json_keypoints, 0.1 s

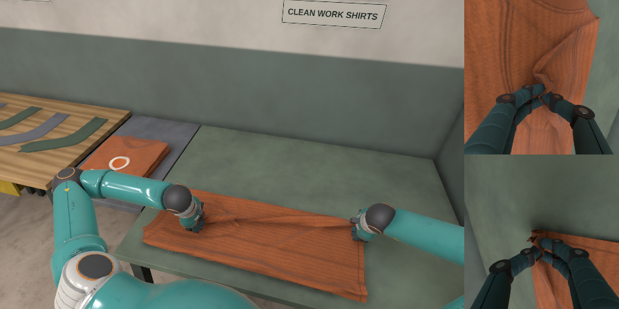R 571 -324 41, 57 0 -82, -82 -1 -57, 0, tips 0 -8 145, 12 5 146, -12 5 146. L 458 166 43, 47 0 -88, 88 1 47, 0, tips 0 8 145, 12 -3 146, -12 -3 146. Base. Camera -126 -111 787, 77 22 -60, 28 -96 0
{"right": {"points": [502.2, -323.5, 139.1, 579.1, -323.8, 46.5, 562.7, -323.9, 35.0], "thumb": [0.0, -7.8, 144.9], "index": [11.5, 4.9, 146.3], "middle": [-11.5, 5.1, 145.9]}, "left": {"points": [400.9, 165.5, 149.1, 466.6, 165.9, 48.1, 449.0, 165.8, 38.7], "thumb": [0.0, 8.3, 144.7], "index": [11.5, -2.7, 146.1], "middle": [-11.5, -3.5, 145.9]}, "base": [0.0, 0.0, 0.000]}

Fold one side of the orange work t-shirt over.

{"right": {"points": [502.4, -323.6, 139.4, 579.3, -323.9, 46.7, 562.9, -324.0, 35.3], "thumb": [0.0, -10.8, 141.9], "index": [11.5, 10.9, 144.3], "middle": [-11.5, 12.1, 143.9]}, "left": {"points": [401.0, 165.6, 149.2, 466.7, 165.9, 48.2, 449.1, 165.8, 38.8], "thumb": [0.0, 10.3, 142.7], "index": [11.5, -10.7, 145.1], "middle": [-11.5, -11.5, 144.9]}}
